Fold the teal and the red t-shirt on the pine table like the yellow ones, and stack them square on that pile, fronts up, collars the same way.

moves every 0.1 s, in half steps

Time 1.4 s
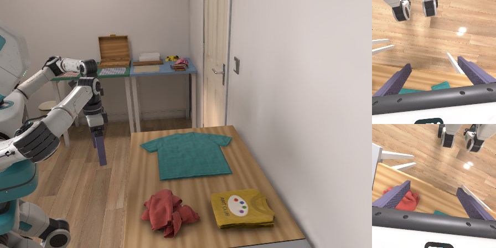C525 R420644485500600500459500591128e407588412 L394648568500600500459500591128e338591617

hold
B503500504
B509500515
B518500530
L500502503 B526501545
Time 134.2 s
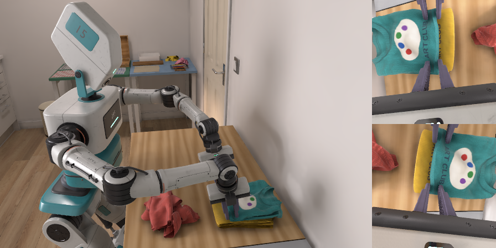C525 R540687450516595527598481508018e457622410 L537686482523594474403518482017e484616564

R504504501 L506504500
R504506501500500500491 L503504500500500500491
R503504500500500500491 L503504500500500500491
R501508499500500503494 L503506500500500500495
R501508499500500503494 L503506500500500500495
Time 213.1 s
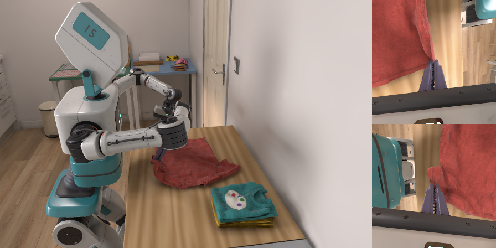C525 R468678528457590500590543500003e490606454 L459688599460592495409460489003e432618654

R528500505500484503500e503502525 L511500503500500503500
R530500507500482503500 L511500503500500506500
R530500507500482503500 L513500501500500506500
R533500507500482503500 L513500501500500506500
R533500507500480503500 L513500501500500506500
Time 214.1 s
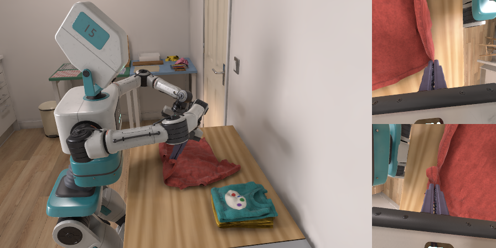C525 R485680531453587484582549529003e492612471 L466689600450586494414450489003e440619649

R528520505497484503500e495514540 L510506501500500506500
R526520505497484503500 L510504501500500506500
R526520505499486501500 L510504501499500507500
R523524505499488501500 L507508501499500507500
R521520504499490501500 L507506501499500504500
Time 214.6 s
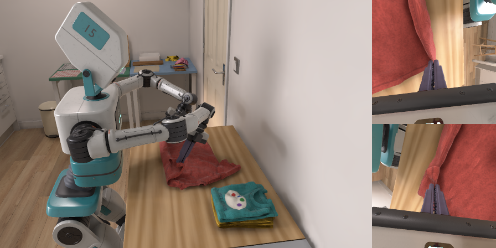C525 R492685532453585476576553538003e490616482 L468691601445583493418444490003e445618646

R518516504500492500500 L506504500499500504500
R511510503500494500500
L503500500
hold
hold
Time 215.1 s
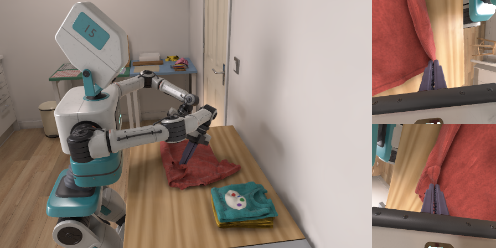C525 R494688533454585473574553542003e489618486 L469691601443582493419443490003e446619645

hold
R504502501 L501500501
R511504503 L504500501
R516506504 L506502503
R517506503 L507502501
R517506503501500501500 L507500501
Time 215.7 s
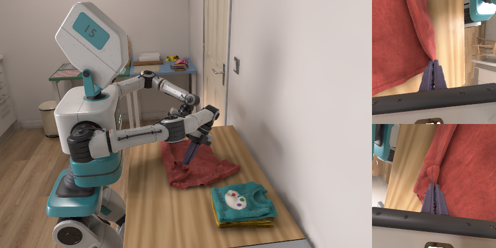C525 R497689533454585474574553542003e489620488 L470691601443582493419442490003e447619645

R514504503 L507500501
hold
hold
R500500500
hold
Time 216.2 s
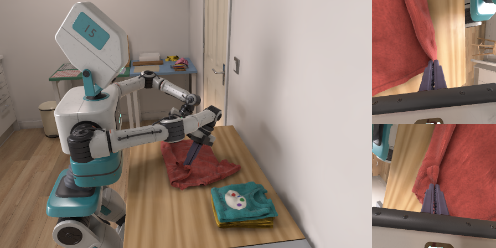C525 R499689534454585474574553542003e488621490 L471691601443582493419443490003e447619645

R500502500500502500517 L500500500500500500517
hold
R501502501501500499500
R503500500 L501500501501500499500
R504500499500500497500 L503502500
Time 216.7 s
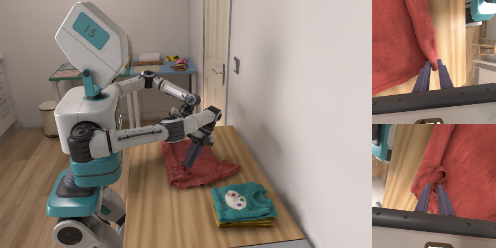C525 R500689534454585475574552542020e488620490 L472691601444582493418443490020e447619645

R506502500501500496500
R506504500501500496500 L503500500501500499500
R507504501503502494500 L504500501500500497500
R509504503504502493500 L507500501500500494500
R514504505506502491500 L510502501501500493500
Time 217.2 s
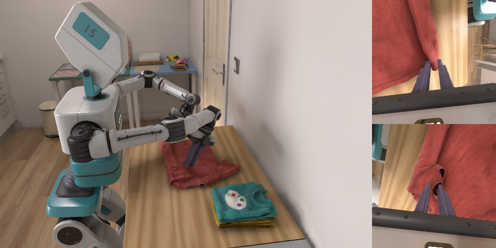C525 R502690534459588477578547542020e489619487 L473692601446584493417446489020e447619645

R520504508507502487500 L514500503503500491500
R527504509510502484500 L517500503501500490500
R530504509511504483500 L518500504500500489500
R527504509508504483500 L518500504501502487500
R527504509508504483500 L518500504503500489500
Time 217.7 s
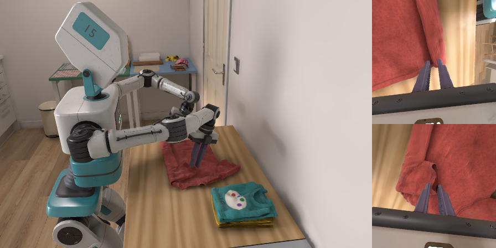C525 R509692537472595485585531543020e490616482 L478692602455589495412455489020e446618646

R527504509508502483500 L521500504503500489500
R528502508508504483500 L521500504501500487500
R528502508510504484500 L521500504501500487500
R530502509510504484500 L521500504501500487500
R530502509508504483500 L523500502503500489500
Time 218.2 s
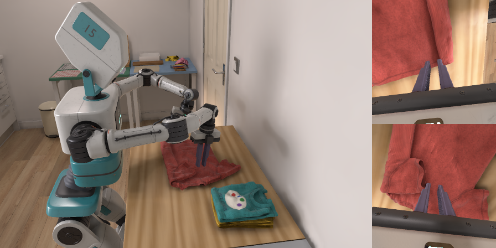C525 R517692539487599494590514542020e491614477 L483692603465594496407465488020e445617646

R533500509508504483500 L524500504501500487500
R533500509508504483500 L526500505501500487500
R530500509508504483500 L526500505501500487500
R518500507
R507500501501502496500 L504500501
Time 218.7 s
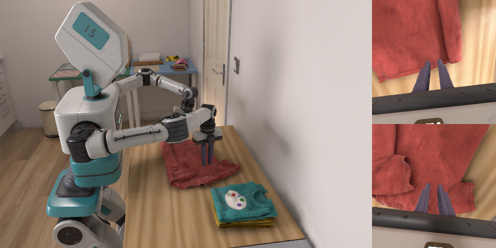C525 R524692541500600500592500539020e491612474 L489692604474597497404474488020e444616647

hold
R500500500500500500500
hold
R499500499
R500500497 L501500499 B500500502
R500500494500502500500 L503500494500502500500 B500500505
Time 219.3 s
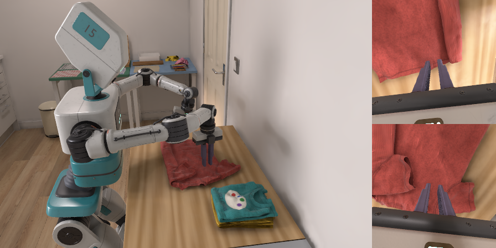C525 R524692541500600500592500539020e492612474 L489692604474597497404474488020e444616647

R501500493 L504502493 B500500508
R501500490500502500500 L507500493500502500500 B500500511
R501500487500502500500 L508500491500504500500 B500500515
R504500482500504500500 L511500489 B500500517
R505500477500506500500 L515500484501504499500 B500500519
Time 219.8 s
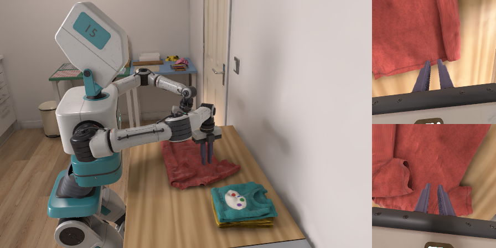C525 R523692544500600500591500541020e494612475 L487692606474597496405474486020e441617647

R504500473500506500500 L519500480500506500500 B500500521
R505500469500506500500 L521500478500508500500 B500500522
R505500466500508500500e502488472 L521500476500508500500 B500500522
R506500465500508500500 L522500474500508500500 B500500521
R506500465500508500500 L524500476500508500500 B500500521
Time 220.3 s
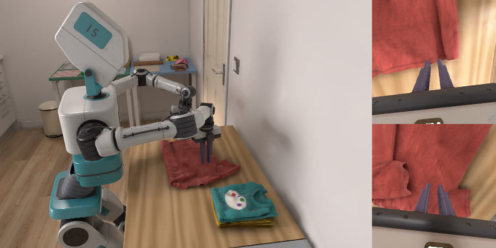C525 R523692546501600500591499543020e499610476 L486692608474596496405474485020e438617646

R506500465499508501500 L525500474500508500500 B500500520
R506500465499508501500 L524500476500508500500 B500500518
R507500467500508500500 L522500477499506499500 B500500516
R505500469500506500500 L521500478500506497500 B500500513
R504500473500506500500 L518500481501506499500 B500500510
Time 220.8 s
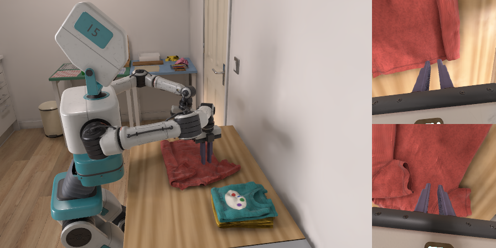C525 R523692545500600500591500542020e502609474 L487692607475597496404474485020e437617643

R505500477500506500500 L514500483500506500500 B500500506
R504500482 L513500487500504500500 B500500503
R503500486500502500500 L510500490
R501500490500502500500 L507500493500502500500
R500500494 L504500496
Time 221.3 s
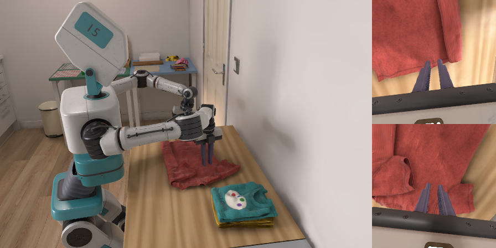C525 R524692541501600500592499540020e503608471 L488692605474597497404474488020e439617640

R500500497 L503500497500502500500
hold
hold
R510494501500496500503 L511496503500500497503
R523488502500492500506 L524490504501500493506
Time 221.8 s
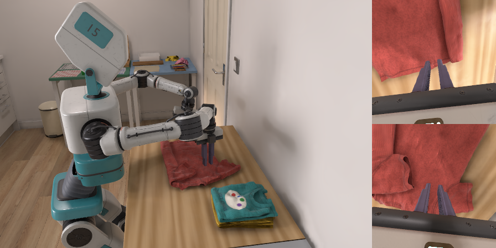C525 R525691541501600500591499542021e503608471 L490691605476597497404475488020e440617640

R530484504500492500500 L533488504501500490500
R533484504499490501500 L537490505500500489509
R537486505500488500503 L541492506500500489500
R540490505500486500505 L545492508503500489511
R543494505500486500500 L548496508503500489500
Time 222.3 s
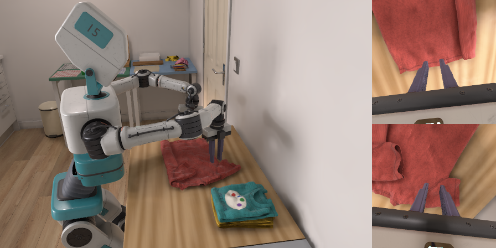C525 R535688542500600500586500551031e503609475 L501689606486599498402485488031e442616637

R544498506500486500500 L551498508501500487500
R543500508500484500500 L551502508501500487500
R541504506500484500500 L551506508501500487503
R540506505500486497500 L548508508503500489500
R537508505500488497503 L545508508501500490500
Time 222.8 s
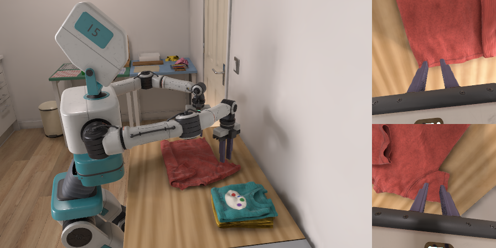C525 R546689544500600500578500563031e503613483 L515690608496600499401496488034e446617633

R533508504501488499500 L540510505501500493500
R527508504500490500500 L534510505501500493500
R517506503 L521506504
hold
hold
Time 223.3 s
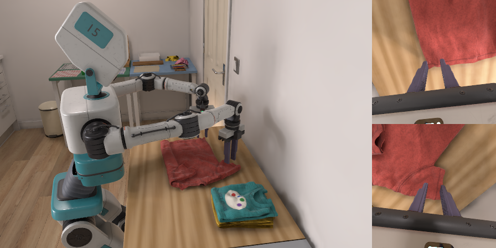C525 R551690544499600500574501567034e501616489 L521691609500600500401500488034e449618629

hold
hold
hold
R500508500 L499506501
R500518500 L497514500
R500524500 L497522500
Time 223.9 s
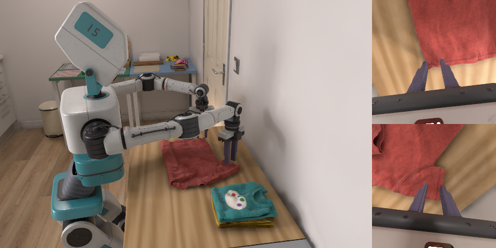C525 R551692544500600500574500567034e502617488 L521693609500600500401500488034e449619630

R501526501501498499500 L499522501
R500524500 L499520501501498499500
R500520497 L499516501
R500512500 L499510499
hold
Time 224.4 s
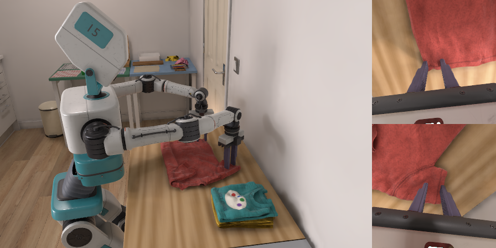C525 R551697544500600500574500567034e502619488 L520697609501600500401501487034e448621630

L500500500
hold
L500500500
R500502500 L500502500
R500504500 L500504500
R500506500 L500504500
R500508500 L500504500
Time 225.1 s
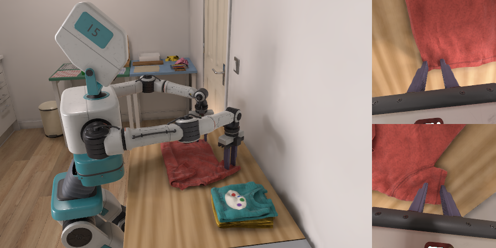C525 R551698544500600500574500568034e502620488 L520698609501600500401501487034e448621630

R500506500 L500504500
R500506500
R500506500 L500504500
R500506500500500500497 L500504500500500500497
R500508500 L500504500
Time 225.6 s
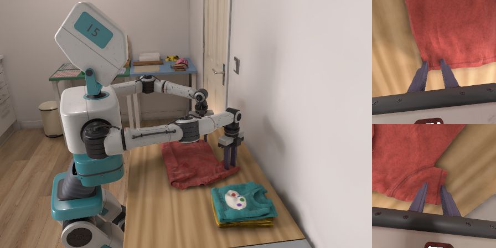C525 R551699544500600500574499567034e502620488 L520699609501600501401501487034e448622630

R499508499500500500505 L497504500500500500496
L497506500
R497508497499500501497 L497506500499500501497
hold
R497508497500500500497 L499506501500500500497
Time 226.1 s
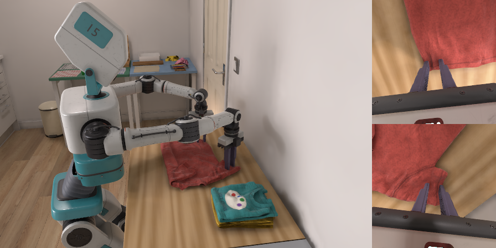C525 R551699544500600500574500567027e502620488 L520699609500600500401500487027e448622631

L497506500
R497508497499500501497 L497506500500500500497
R497508497499500501500
R497508497 L497508500500500500497
hold
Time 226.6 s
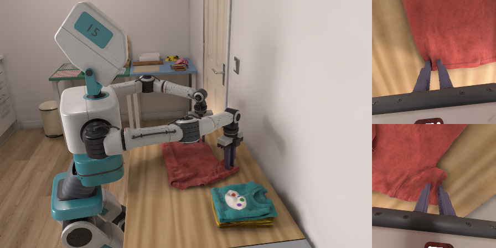C525 R550699544501600500574499567021e502620487 L519699609501600500401501487018e448622631

R497508497499500501497 L497506500
hold
R499508496500500500497 L496506501499500501497
R497508494 L496508501
R499508496499500501492 L497508500500500500492
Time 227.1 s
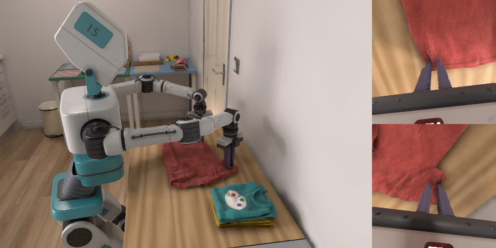C525 R550699543501600501574499567015e502619485 L519699609501600500401501487015e447622632

R497510497499500501492 L497508500501500501493
R499508499 L499506501500500500495
hold
hold
hold
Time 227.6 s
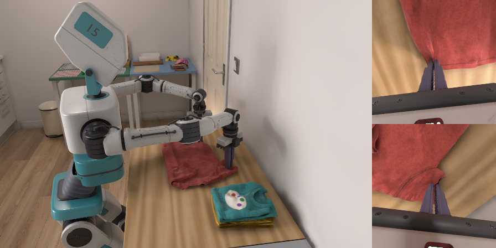C525 R550699543501600500574499567006e502619485 L518699609501600500401501487004e447622632

hold
hold
R499510499
hold
R499508499
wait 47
R499502499 L500504500
R499494499500502500500 L500500500
R496486499501504499500 L500496500
R496480499503504497495 L500492500500500497500
R496478499503504497500 L500490500501500496500
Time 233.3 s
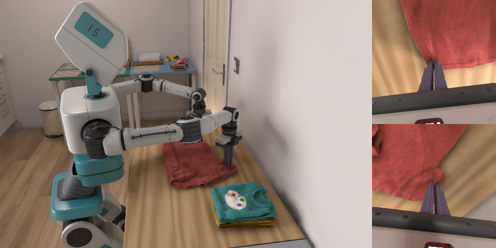C525 R549696543502600501576497565005e503617482 L518698609502600500401502487004e446621633

R493478499504506499500 L501490501501500496500
R493478499503508497500 L501490501500500494500
R490476499504508496500 L500488500501500493500
R483474497506510494500 L497486500501500490500
R480470495507514493500 L494486500501500490500
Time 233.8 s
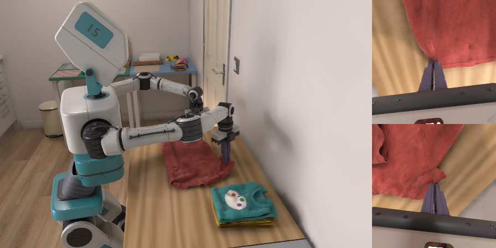C525 R546689542507600505580491559004e503612475 L518694609509600501401509487004e443619636

R474470495507518490500 L493486499501500487500
R470468496508522489500 L490486499503500483500
R465470494507524487500 L487486499503500480500
R463474492507526487500 L486488497503500480500
R460484492507526487500 L486494497503500483500
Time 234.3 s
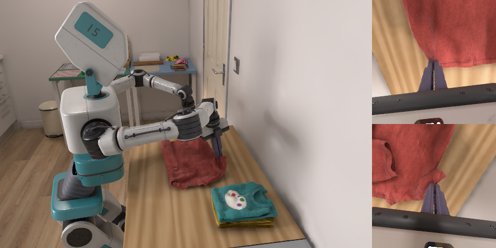C525 R537681541521597509589477539004e502604464 L515691608526597504404526488004e435617644

R459492494507524487500 L486496497501500484500
R457496492505524486500 L486498497501500484500
R456500491504526487500 L486500497503500483500
R456500491504526487500e493476507 L486502497503500483500
R456500491501526487500 L486500497503500486500
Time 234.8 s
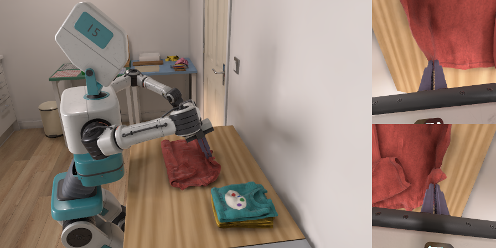C525 R525680539536593507591463517004e500599461 L511690608540591505409541488004e426618650

R456500491501524487500 L486500497501500487500
R459502491500522489500 L486502497501502487500
R463504492500522492500 L487502499501500490500
R465506494500520492500 L489500497501500490500
R467508493500518492500 L491502497503500491500
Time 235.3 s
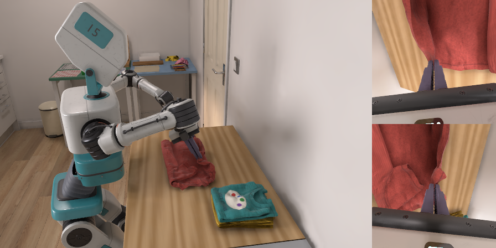C525 R514681537546589499589454499004e500595468 L507690607550586506414550489004e420620653

R470512493500516492500 L491502497501500493500
R473516496500514494500 L490502499500500494500
R474518495500512494500 L492504500500500494500
R477520495499512496500 L493504499500500494500
R479520496499512496500 L494504497500500494500
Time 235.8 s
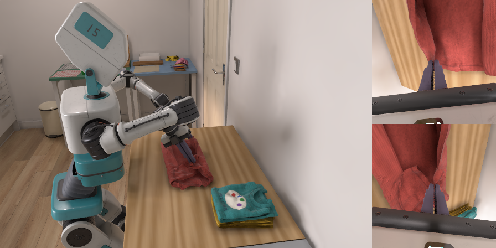C525 R507686535550586492585449488004e500596476 L505691607555584507417555489004e417621655

R482518496499510496500 L496504499501500496500
R484516496500508497500 L496504499
R490510499 L496502499501500499500
hold
L500500500
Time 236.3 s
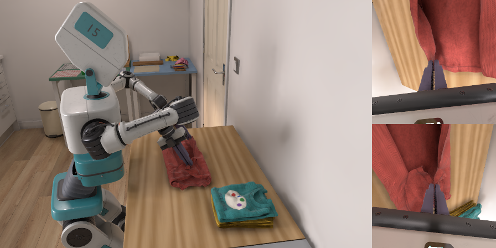C525 R504688535551585490584448484004e500598481 L504692606556583507418556490004e416622655

hold
hold
R496500499
R489500497501500499500 L497500500
R484500496 L493500499499500499500
R483500497 L492500500
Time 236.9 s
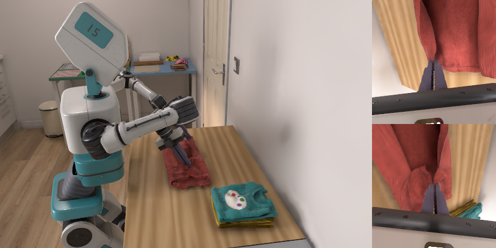C525 R502688534552585490583447484004e500598482 L503692606556582507418557489004e415622655

R483500497 L493500499500500497500
R486502497 L493500499
R490502499499500499500 Le499492501
hold
hold
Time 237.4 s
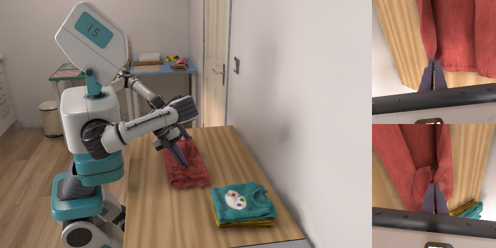C525 R499689534552585490583447484004e499598484 L502692606557582507419558489004e414622656

R501500499
hold
R500500500501500499516 L500498500500500500516
R500500500501500501500
R499500499
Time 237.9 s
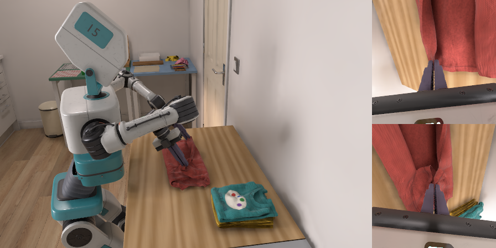C525 R499689534552585490584447484004e499598483 L502692606557582507419558490004e414621656

R497500500 L497500500501502501500
R497500500501502501500 L497500500500502503500
R497500500501500504500 L496500499500500503500
R496502499502500507500 L496500499500500503500
R492502500502500507500 L494500497499500504500
